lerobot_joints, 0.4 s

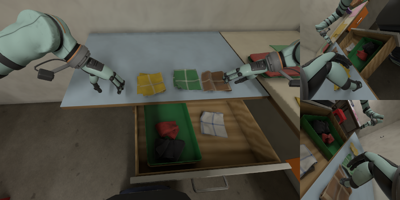R joints 39 78 -8 89 142 -91 -52, 545 -375 213, 28 8 -96, 7 99 10, 34, tips 13 16 104, 18 63 105, 3 63 105. L joints 85 62 -52 106 135 -84 -11, 498 97 249, 0 0 -100, 9 100 0, 51, tips 13 -8 104, 17 -71 105, 4 -71 105. Torso joints 128. Base. Head -5 38. Camera 227 -9 567, 57 -7 -82, -8 -100 2
{"right_j1.pos": 39.2, "right_j2.pos": 77.6, "right_j3.pos": -8.3, "right_j4.pos": 88.9, "right_j5.pos": 142.4, "right_j6.pos": -90.6, "right_j7.pos": -51.9, "right_grip.pos": 42, "right_thumb_x.pos": 13.0, "right_thumb_y.pos": 16.1, "right_thumb_z.pos": 104.3, "right_index_x.pos": 17.8, "right_index_y.pos": 62.7, "right_index_z.pos": 105.1, "right_middle_x.pos": 3.1, "right_middle_y.pos": 62.8, "right_middle_z.pos": 105.1, "left_j1.pos": 84.7, "left_j2.pos": 62.1, "left_j3.pos": -51.5, "left_j4.pos": 105.6, "left_j5.pos": 134.5, "left_j6.pos": -84.0, "left_j7.pos": -11.4, "left_grip.pos": 63, "left_thumb_x.pos": 12.9, "left_thumb_y.pos": -7.9, "left_thumb_z.pos": 104.3, "left_index_x.pos": 17.2, "left_index_y.pos": -71.0, "left_index_z.pos": 105.0, "left_middle_x.pos": 3.7, "left_middle_y.pos": -71.0, "left_middle_z.pos": 105.2, "t1.pos": 127.9, "forward.pos": 0.0, "left.pos": 0.0, "turn_left.pos": 0.0, "pan.pos": -5.0, "tilt.pos": 38.1}

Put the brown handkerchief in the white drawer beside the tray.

{"right_j1.pos": 41.2, "right_j2.pos": 76.6, "right_j3.pos": -9.5, "right_j4.pos": 86.4, "right_j5.pos": 142.4, "right_j6.pos": -91.9, "right_j7.pos": -52.4, "right_grip.pos": 42, "right_thumb_x.pos": 13.2, "right_thumb_y.pos": 16.5, "right_thumb_z.pos": 104.3, "right_index_x.pos": 17.7, "right_index_y.pos": 62.2, "right_index_z.pos": 105.1, "right_middle_x.pos": 3.2, "right_middle_y.pos": 62.5, "right_middle_z.pos": 105.1, "left_j1.pos": 84.7, "left_j2.pos": 62.1, "left_j3.pos": -51.5, "left_j4.pos": 105.5, "left_j5.pos": 134.5, "left_j6.pos": -84.0, "left_j7.pos": -11.4, "left_grip.pos": 63, "left_thumb_x.pos": 13.0, "left_thumb_y.pos": -7.1, "left_thumb_z.pos": 104.2, "left_index_x.pos": 17.2, "left_index_y.pos": -71.0, "left_index_z.pos": 105.1, "left_middle_x.pos": 3.7, "left_middle_y.pos": -70.8, "left_middle_z.pos": 105.1, "t1.pos": 127.9, "forward.pos": -0.2, "left.pos": 0.0, "turn_left.pos": 0.0, "pan.pos": -5.0, "tilt.pos": 38.1}
